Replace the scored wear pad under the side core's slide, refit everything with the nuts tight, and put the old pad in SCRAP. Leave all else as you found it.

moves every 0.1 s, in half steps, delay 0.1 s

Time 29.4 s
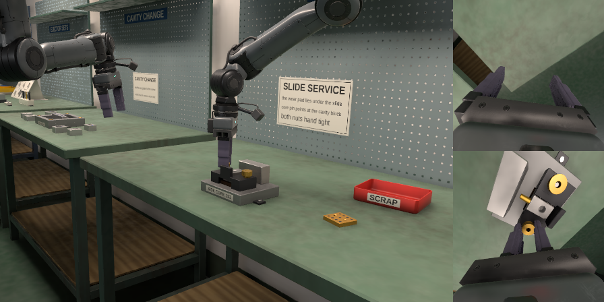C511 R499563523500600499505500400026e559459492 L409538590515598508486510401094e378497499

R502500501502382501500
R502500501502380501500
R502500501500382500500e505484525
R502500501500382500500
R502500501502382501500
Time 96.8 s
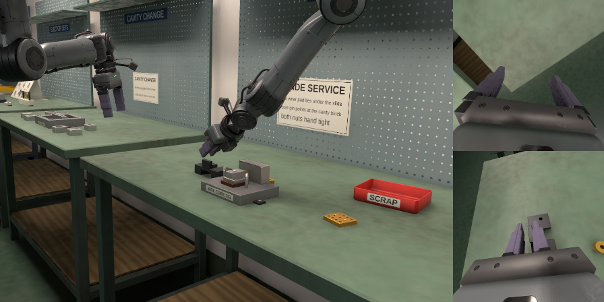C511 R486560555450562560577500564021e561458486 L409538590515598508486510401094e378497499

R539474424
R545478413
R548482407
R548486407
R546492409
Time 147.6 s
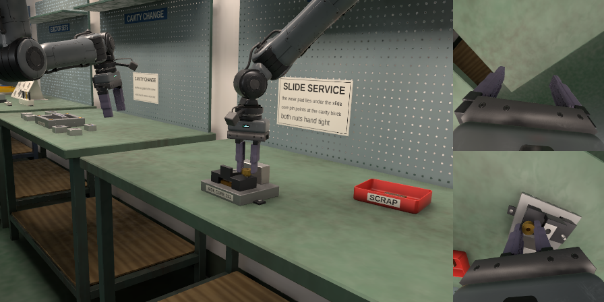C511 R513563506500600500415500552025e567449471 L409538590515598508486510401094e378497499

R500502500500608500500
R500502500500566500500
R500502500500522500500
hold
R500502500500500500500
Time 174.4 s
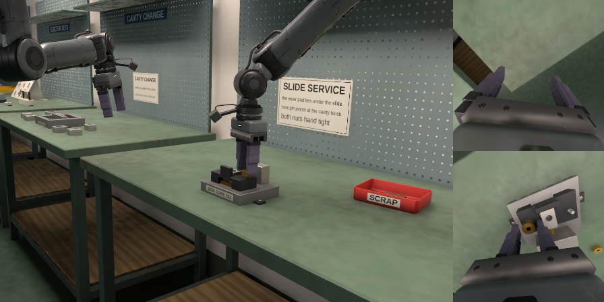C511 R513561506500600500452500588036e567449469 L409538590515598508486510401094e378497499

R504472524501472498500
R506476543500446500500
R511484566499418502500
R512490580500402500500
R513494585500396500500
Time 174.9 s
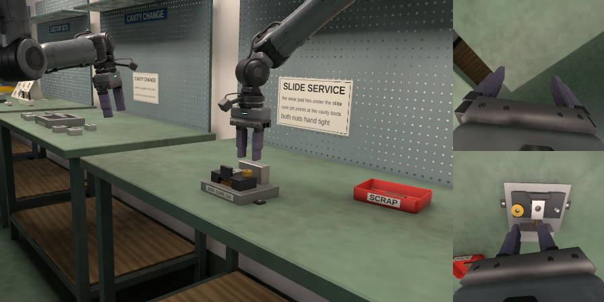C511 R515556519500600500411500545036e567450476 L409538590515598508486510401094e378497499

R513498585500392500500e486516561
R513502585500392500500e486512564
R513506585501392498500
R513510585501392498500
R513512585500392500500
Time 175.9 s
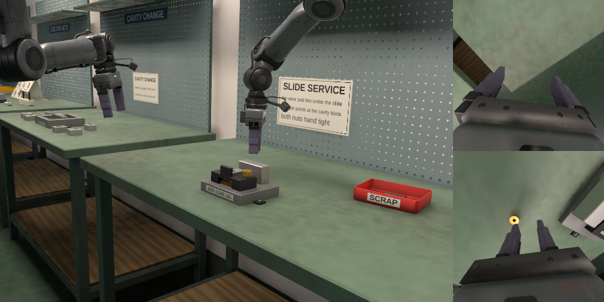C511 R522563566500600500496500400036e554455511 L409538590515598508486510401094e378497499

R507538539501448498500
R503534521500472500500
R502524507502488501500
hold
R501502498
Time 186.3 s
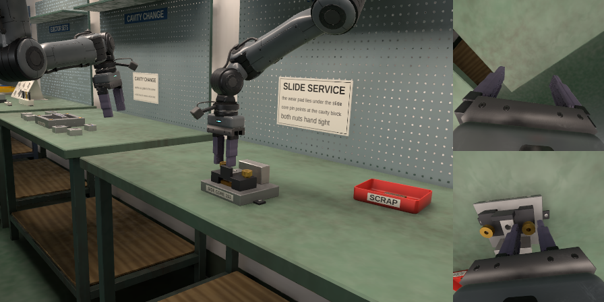C511 R499563522500600500422500563036e557465482 L409538590515598508486510401094e378497499

R500502503500390500500
R500500500500384500500
R500500500500380500500e509482523
R500500500500380500500
R502500501500382500500
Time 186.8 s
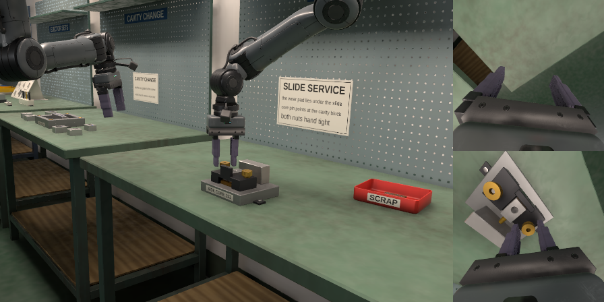C511 R499563523500600500408500460036e559461487 L409538590515598508486510401094e378497499

R500500497500382500500
R498500499500382500500
R500500500500382500500e505486525
R502500501499382502500
R502500501500382500500
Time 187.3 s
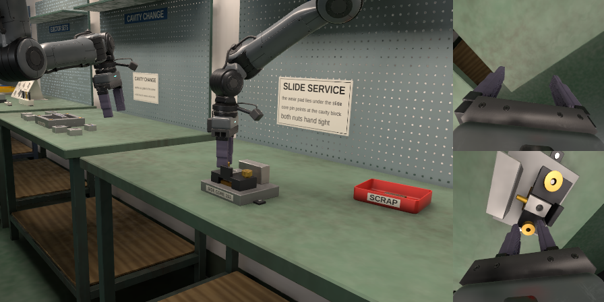C511 R499563523500600500496500400036e560458493 L409538590515598508486510401094e378497499

R500500500500382500500
R498500499500384500500
R500500500500382500500e501484524
R500500500500382500500
R500500503500382500500
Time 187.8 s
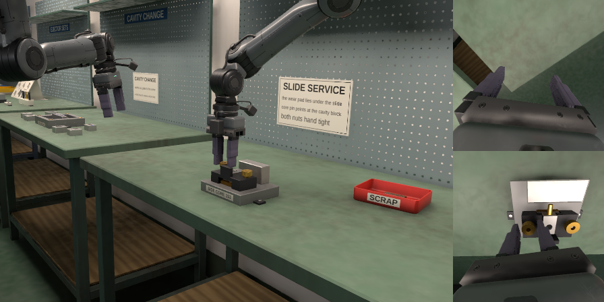C511 R499563523500600500588500453036e560454499 L409538590515598508486510401094e378497499

R500500500500382500500
R498500499500382500500
R498500499500382500500e498484527
R500500500500382500500
R502500501500384500464
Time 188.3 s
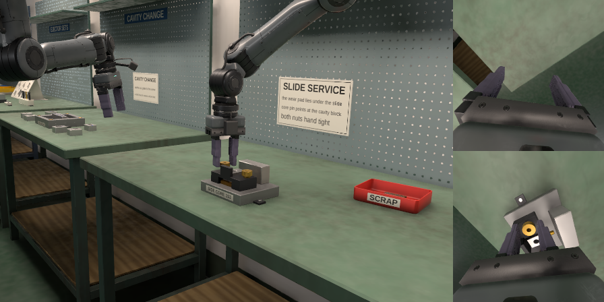C511 R499563523500600500581499559036e560450505 L409538590515598508486510401094e378497499

R501500498499422502500
R500500500499470502500
R500500500500494500500
hold
hold
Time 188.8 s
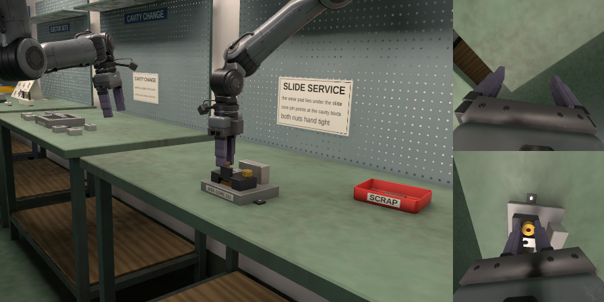C511 R499563523500600500555500583026e560449507 L409538590515598508486510401094e378497499

R500500500500504500500
R500500500500540500500
R500500500500588500500
R500500500500612500500e502512481
R500500500500618500500
R500500500500618500500
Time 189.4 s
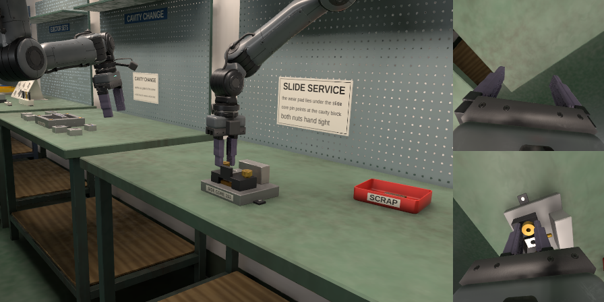C511 R499563523500600500595500532026e560452502 L409538590515598508486510401094e378497499

R500500500500618500500
R500500500498618499500
R500500500498618499500
R500500500500618500500
R500500500500618500500e497510485
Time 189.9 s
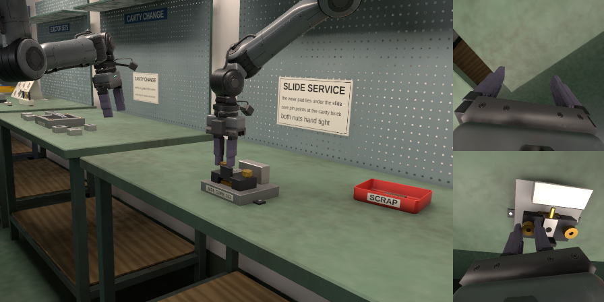C511 R499563523500600500570500428026e560456495 L409538590515598508486510401094e378497499

R500500500498618499500
R500500500500618500500
R500500500500618500500
R500500500500618500500
R500500500500618500500e496512483
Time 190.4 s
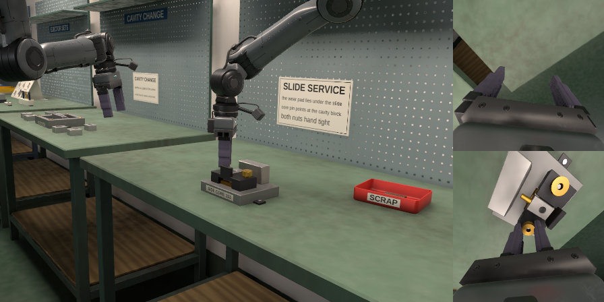C511 R499563523500600500466500406026e559459490 L409538590515598508486510401094e378497499

R500500500500618500500
R500500500500618500500
R500500500500618500500
R500500500500618500500e496510483
R500500500500618500500
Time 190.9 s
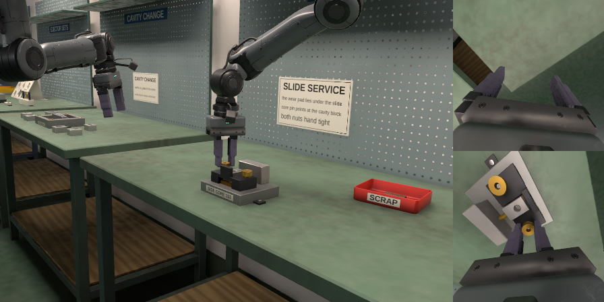C511 R499563523500600500400500490026e558463485 L409538590515598508486510401094e378497499

R500500500500618500500
R500500500500616500500
R500500500500578500500
R500500500500530500500
hold
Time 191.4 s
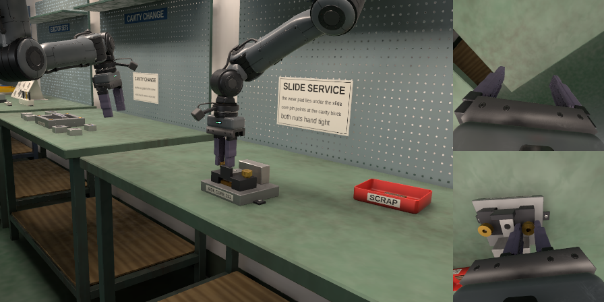C511 R499563523500600500431500572026e556466480 L409538590515598508486510401094e378497499

hold
R500500500500500500510
hold
hold
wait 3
R500500500500482500500
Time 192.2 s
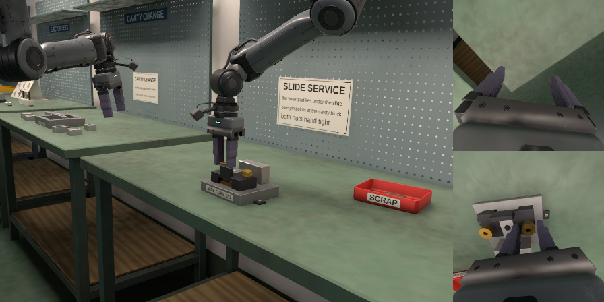C511 R499563523500600500431500572036e556466480 L409538590515598508486510401094e378497499

R500500500500436500500
R502500501500398500500e509484523
R502500501500384500500
R500500500500382500500
R498500499499382502500
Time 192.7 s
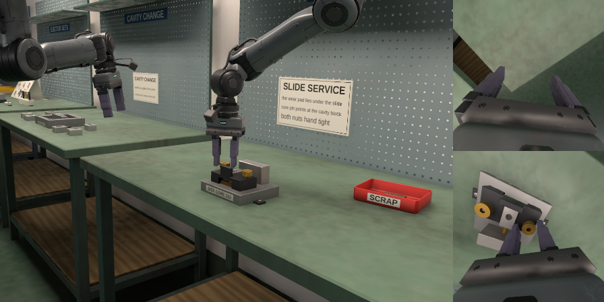C511 R499563523500600500400500504036e558463485 L409538590515598508486510401094e378497499

R500500500499382502500
R502500501500382500500e505484525
R500500500500382500500
R500500500500382500500
R498500499500382500500
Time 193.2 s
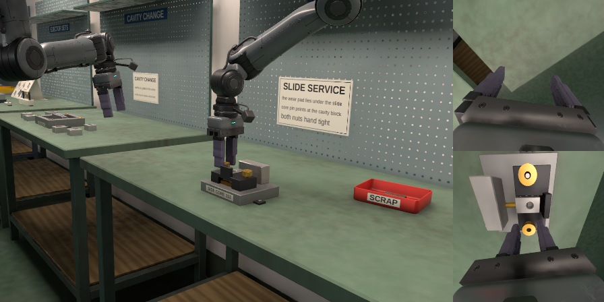C511 R499563523500600500453500412036e559459491 L409538590515598508486510401094e378497499

R498500499500382500500
R500500500500382500500e504486524
R500500500500382500500
R500498500500382500500
R500500500500382500500
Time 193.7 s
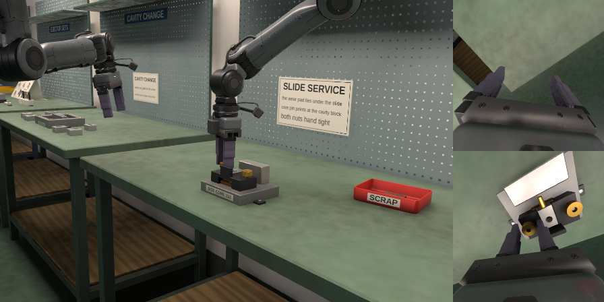C511 R499563523500600500559500419036e560456497 L409538590515598508486510401094e378497499

R500500500500382500500e501484524
R500500500500382500500
R500500500499382502500
R500500500499384502500
R500500500500382500500
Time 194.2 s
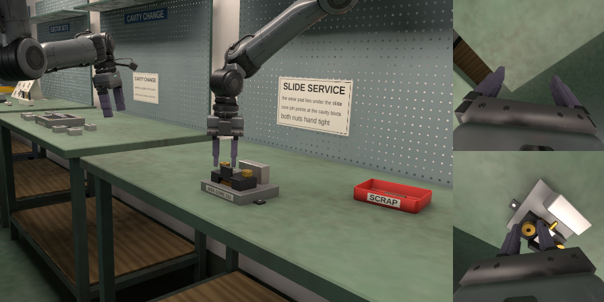C511 R499563523500600500598500518036e560452503 L409538590515598508486510401094e378497499

R500500500500382500500e499482530
R500500500500400500464
R500498500500446500500
hold
R500500500
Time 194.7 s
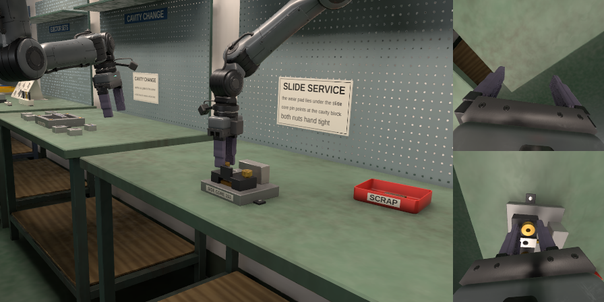C511 R499563523500600500555500583036e560449508 L409538590515598508486510401094e378497499

hold
hold
R500500500500518500500
R500502500500564500500
R500502500500602500500
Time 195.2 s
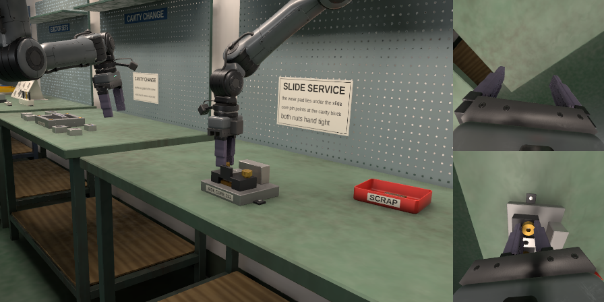C511 R499563523500600500565500576025e560450506 L409538590515598508486510401094e378497499

R500502500500616500500
R500502500500620500500
R500502500500618500500e501512480
R500502500500618500500
R500502500500618500500
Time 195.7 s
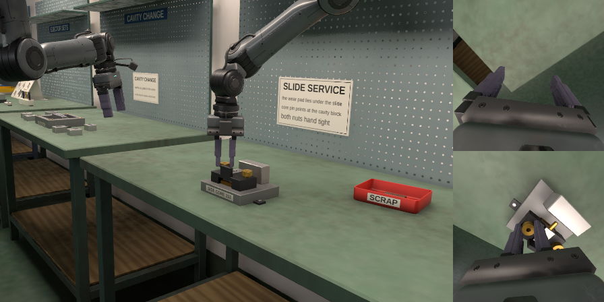C511 R499563523500600500597500477025e560454499 L409538590515598508486510401094e378497499

R500502500500618500500
R500502500500620500500
R500502500500620500500e498512483
R500502500500618500500
R500502500500618500500
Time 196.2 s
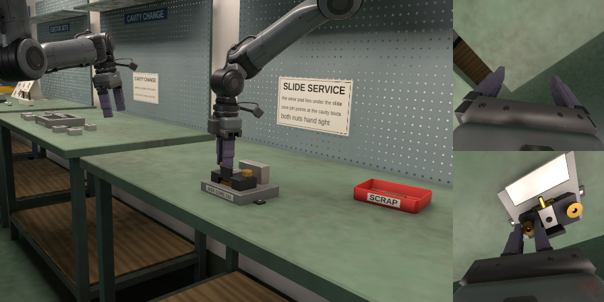C511 R499563523500600500521500402025e560457493 L409538590515598508486510401094e378497499

R500502500500618500500
R500502500500618500500
R500502500500618500500
R500502500500618500500e494512485
R500502500500618500500
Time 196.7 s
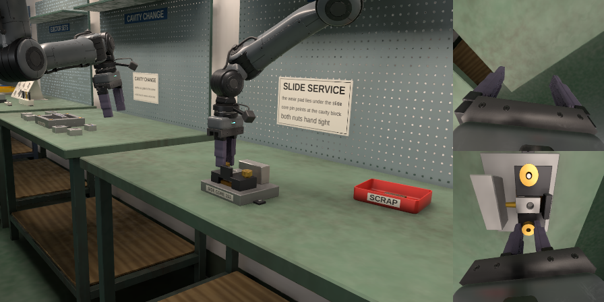C511 R499563522500600500421500439025e559461487 L409538590515598508486510401094e378497499

R500502500500618500500
R500502500500618500500
R500502500500618500500
R500502500500618500500e491512482
R502502501500600500500
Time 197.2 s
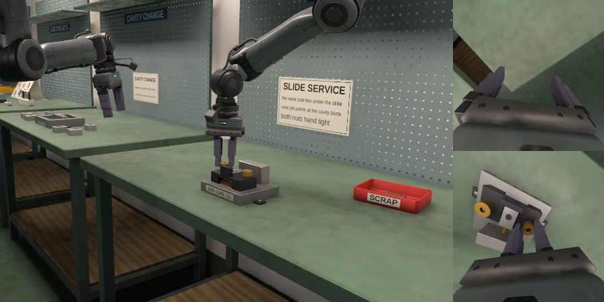C511 R499563522500600500410500544025e557465482 L409538590515598508486510401094e378497499

R502502501500554500500
R502502501500516500500
hold
hold
R500500500500500500500
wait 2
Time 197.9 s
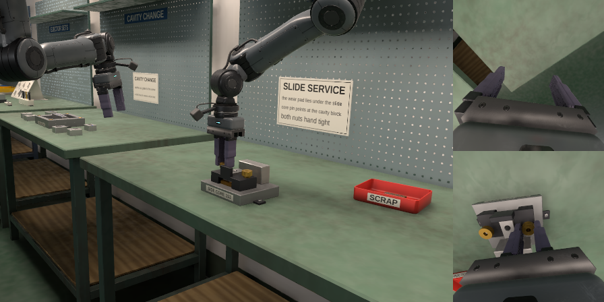C511 R499564522500600500432500573025e556466480 L409538590515598508486510401094e378497499

hold
R500500500500500500511
hold
hold
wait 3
R500500500500488500500
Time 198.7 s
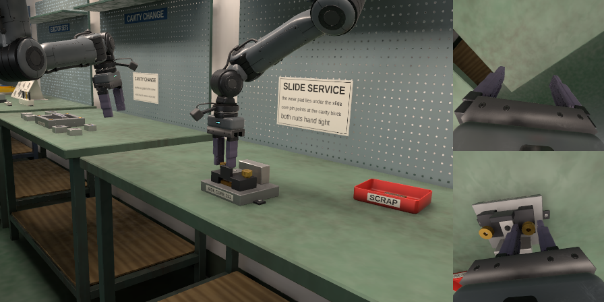C511 R499564522500600500432500573036e556466480 L409538590515598508486510401094e378497499

R500500500500444500500
R502500501500402500500
R502500501500384500500
R500500500500382500500
R498500499500382500500e507484526
